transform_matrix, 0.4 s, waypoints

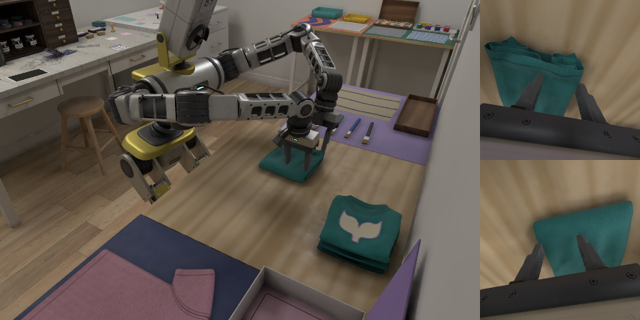R 482 60 54, -1 14 -99, -100 -9 0, 54. L 470 187 54, 3 -27 -96, 100 9 0, 54. Base. Camera 909 -738 660, -53 64 -56, 77 64 1
right matrix: 0.092 -0.996 -0.013 0.482 -0.986 -0.093 0.141 0.060 -0.142 0.000 -0.990 0.054; gripper: 0.054
left matrix: -0.087 0.996 0.025 0.470 0.957 0.090 -0.275 0.187 -0.276 0.000 -0.961 0.054; gripper: 0.054
base: 0.000 0.000 0.000

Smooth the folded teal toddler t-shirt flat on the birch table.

right matrix: 0.094 -0.996 -0.005 0.481 -0.982 -0.094 0.164 0.058 -0.164 -0.010 -0.986 0.050
left matrix: -0.076 0.995 0.061 0.469 0.956 0.090 -0.280 0.178 -0.284 0.037 -0.958 0.049
